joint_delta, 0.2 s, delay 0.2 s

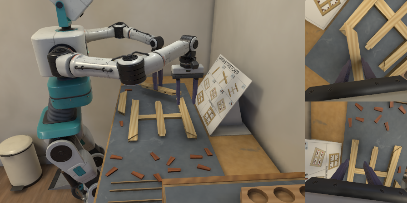R joints 92 46 -85 79 -89 96 137, 540 -300 153, 0 0 -100, -97 24 0, 58. L joints 94 16 -100 78 95 -82 8, 516 60 87, 0 0 -100, -79 -61 0, 39. Torso joints 363. Base. Camera 162 -1144 613, 23 86 -45, 96 -27 -3

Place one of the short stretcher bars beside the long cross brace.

R499500500500499499500500 L499487497498505502766461 B500500500
